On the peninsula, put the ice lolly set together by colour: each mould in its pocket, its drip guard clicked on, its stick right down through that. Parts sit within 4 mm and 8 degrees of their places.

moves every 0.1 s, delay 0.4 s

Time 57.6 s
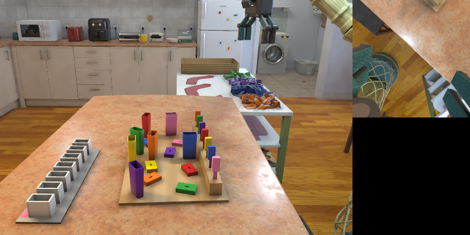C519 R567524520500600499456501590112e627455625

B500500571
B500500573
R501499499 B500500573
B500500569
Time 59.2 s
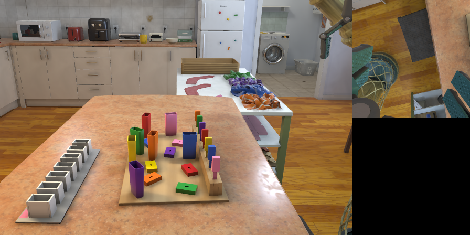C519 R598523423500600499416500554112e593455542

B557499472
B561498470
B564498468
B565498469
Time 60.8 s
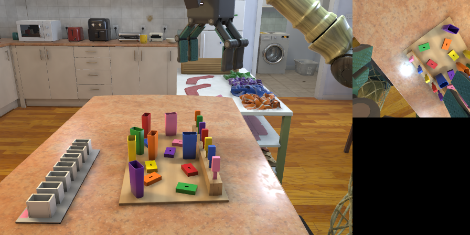C519 R513524407500600499436501577112e547455523

hold
hold
hold
hold
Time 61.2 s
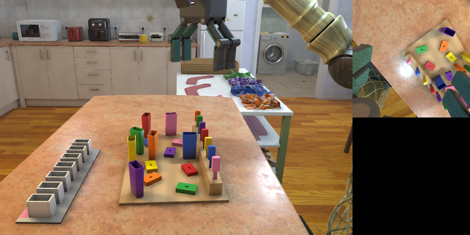C519 R511524406500600499437501578112e544455521

hold
hold
hold
R499504512500501500468
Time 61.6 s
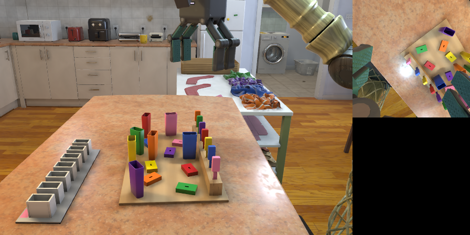C519 R511524406500600499437501578112e544455522

R497509525500503500500
R495513537500504500500e502515534
R494516543500505500500e502521540
R493517545500505500500e503524543
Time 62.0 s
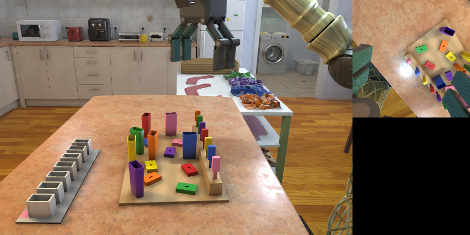C519 R511524407500600499437500578112e544455522

R493517546501505500500e505525543
R494517547501505500500e506527542
R494517547501505500500e507531542
R493517547501505500500e507534541
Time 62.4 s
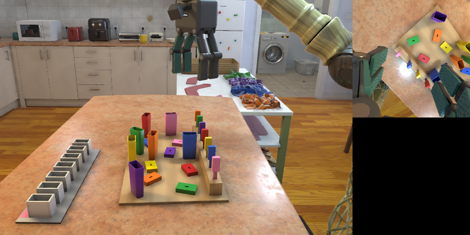C519 R508531424500600499442501582080e545461536

R493517546501505500500e507538540
R494515542501505500500e507538535
R495514537501505500500e505543531
R495513535501504500500e501557529
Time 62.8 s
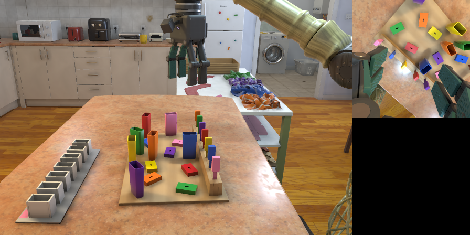C519 R505538445500600499449501586080e547474555

R494513535501504500500e498568525
R494513536501504500500e500571522
R494514538501504500500e503572518
R494514540501504500500
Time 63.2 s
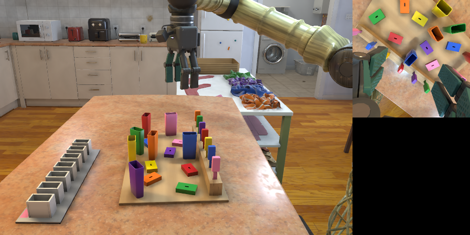C519 R502546463500600499455501590080e550493572

R494515542501505500500e510565511
R494516544502505501500e517553513
R494516546502506500500e520543513
R494514543501505500500e522532514
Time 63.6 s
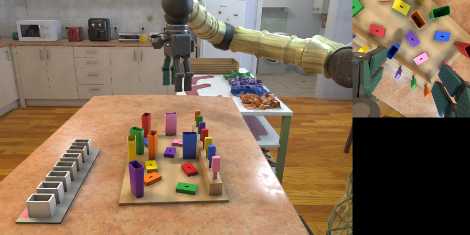C519 R499552480500600498461502592080e550525582

R495512535501504500500e520519513
R496510529502503500500e517510511
R497508525502503500500e515507510
R498506519e512507507
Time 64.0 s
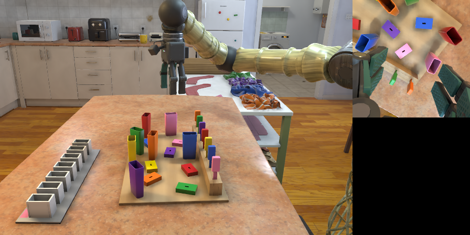C519 R496559499501600499468502595080e557550588

R499504512501502501500e509506505
R500501504e505502503
R501500500
hold
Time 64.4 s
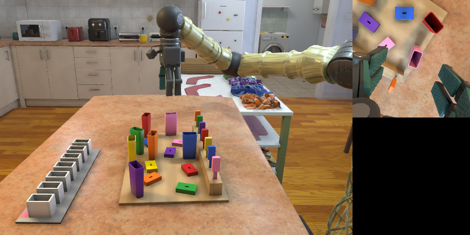C519 R494564512501600499473501596080e565557593

hold
hold
hold
R502499497
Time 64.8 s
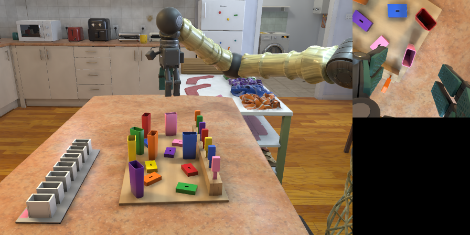C519 R493565514500600500474500597080e567558594

R503499496
hold
hold
hold
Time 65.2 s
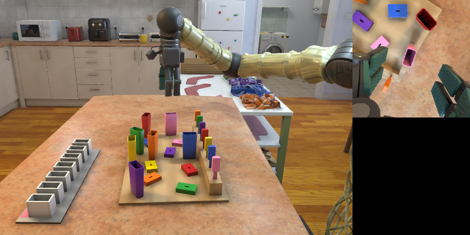C519 R493565514500600500474500597080e566557594

hold
hold
hold
hold
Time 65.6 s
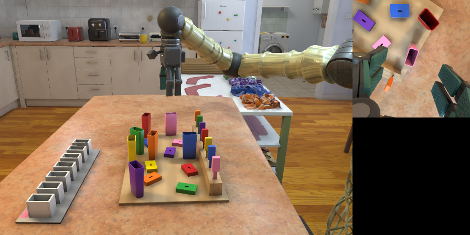C519 R494564513500600500474500597080e566557594

R499501501
R498501502
R498501503
hold
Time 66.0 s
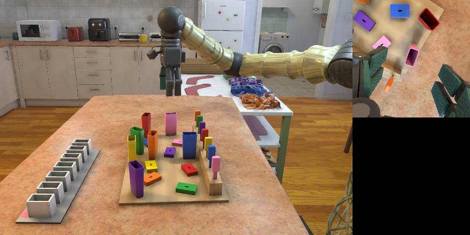C519 R494564513500600500474500597080e566557594

hold
R501499499
hold
R502500498500500500460
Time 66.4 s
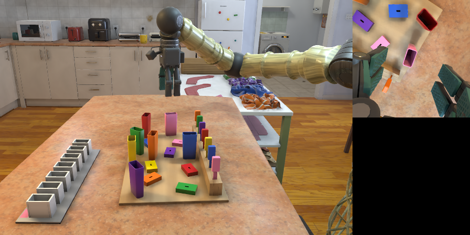C519 R493565514500600500474500597080e567558594

R503506498500500500460e504498503
R504513498500500500460e508497506
R504516498500501500500
R503516498
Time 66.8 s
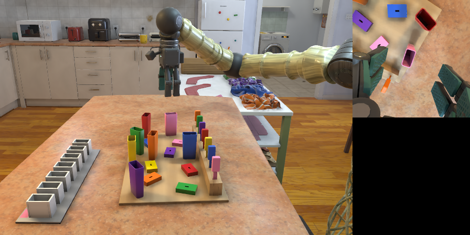C519 R493565514500600500474500597079e567558594

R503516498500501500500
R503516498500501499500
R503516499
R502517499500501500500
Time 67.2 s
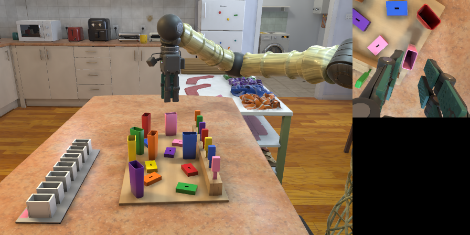C519 R494571514500600500475500597036e569557596

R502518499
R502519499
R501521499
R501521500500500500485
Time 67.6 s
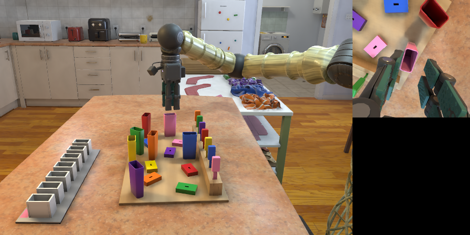C519 R495579514501600500476500597036e571559597

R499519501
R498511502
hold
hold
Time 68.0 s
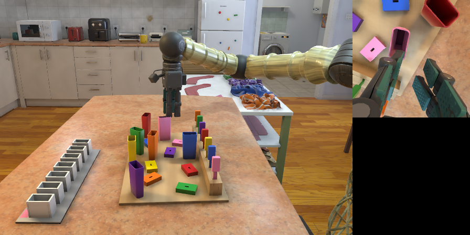C519 R496585513500600499477501597032e573560598

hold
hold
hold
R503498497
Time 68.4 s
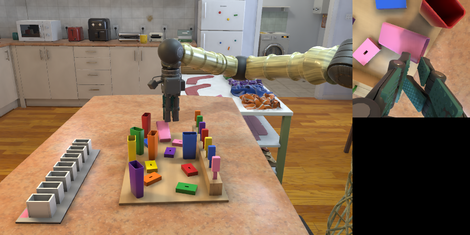C519 R495590514501600500477501597016e574562598

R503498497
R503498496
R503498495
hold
